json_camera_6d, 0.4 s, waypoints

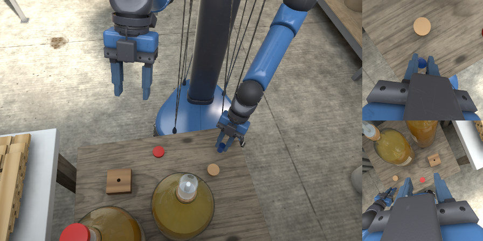R -105 -65 495, -10 83 54, -99 -13 2, 50. L 148 88 821, -26 77 58, -86 -46 21, 22. Base. Camera 818, 5 -50 -87
{"right": {"position": [-0.105, -0.065, 0.495], "rotation": [-0.085, 0.537, -0.839, -0.991, -0.133, 0.016], "gripper": 0.050}, "left": {"position": [0.148, 0.088, 0.821], "rotation": [-0.431, 0.446, -0.784, -0.863, -0.458, 0.214], "gripper": 0.022}, "base": [0.000, 0.000, 0.000]}

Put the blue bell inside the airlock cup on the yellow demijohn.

{"right": {"position": [-0.105, -0.065, 0.495], "rotation": [-0.085, 0.537, -0.839, -0.991, -0.133, 0.016], "gripper": 0.050}, "left": {"position": [0.112, 0.062, 0.665], "rotation": [-0.444, 0.453, -0.773, -0.859, -0.460, 0.224], "gripper": 0.018}, "base": [0.000, 0.000, 0.000]}
